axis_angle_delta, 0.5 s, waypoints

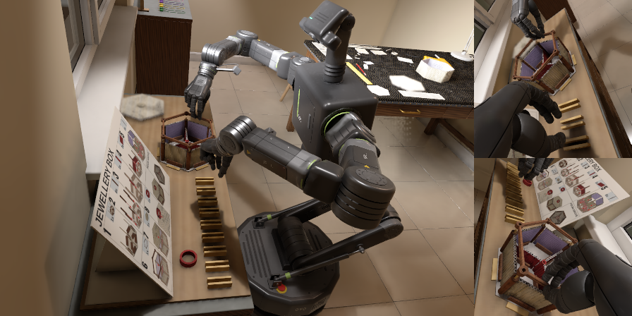R 449 -140 126, 5 12 -99, 51 85 13, 1, tips 15 37 123, 24 53 125, 6 54 125, -10 43 56, -22 42 51. L 418 174 138, 0 0 -100, -26 96 0, 20, tips 15 -29 125, 24 -64 125, 7 -64 125, -10 -40 66, -21 -39 59. Base. Camera 585 923 775, -22 -76 -61, -98 17 14

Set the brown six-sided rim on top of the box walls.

right position: 0.0 0.0 -1.4; rotation: 1.00 0.06 0.07 0.2; gripper: 0.0; thumb: 0.1 0.9 -0.3; index: -0.2 -0.5 -0.2; middle: 0.0 -0.5 -0.2; ring: 0.0 0.0 0.0; little: 0.1 0.0 0.0
left position: 0.0 0.0 0.0; gripper: 2.0; thumb: 0.0 0.0 0.0; index: 0.0 -0.1 0.1; ring: 0.0 -0.1 -0.1; little: 0.0 0.0 0.0
base: 0.0 0.0 0.0
